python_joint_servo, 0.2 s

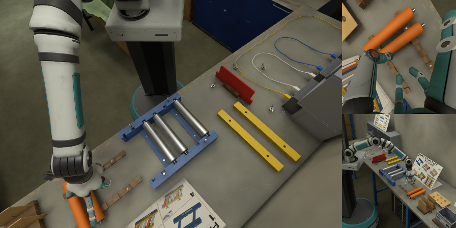R joints 1 56 73 -23 40 -117, 771 -75 111, 22 -25 -94, -64 70 -33, 53, tips 0 -34 147, 112 -37 129, 20 28 146, -20 28 147, -113 -37 129. Torso joints 744. Camera 759 256 721, -43 -10 -90, -9 99 -7
arm.servo_j([0.018, 0.984, 1.268, -0.400, 0.696, -2.043])
arm.gripper.move(0.053)
arm.move_thumb(0.000, -0.034, 0.147)
arm.move_index(0.112, -0.037, 0.129)
arm.move_middle(0.020, 0.028, 0.146)
arm.move_ring(-0.020, 0.028, 0.147)
arm.move_little(-0.113, -0.037, 0.129)
torso.move(0.744)

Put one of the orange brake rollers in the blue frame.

arm.servo_j([0.054, 1.056, 1.167, -0.379, 0.693, -2.104])
arm.move_middle(0.020, 0.029, 0.147)
arm.move_ring(-0.020, 0.029, 0.146)
arm.move_little(-0.113, -0.037, 0.130)
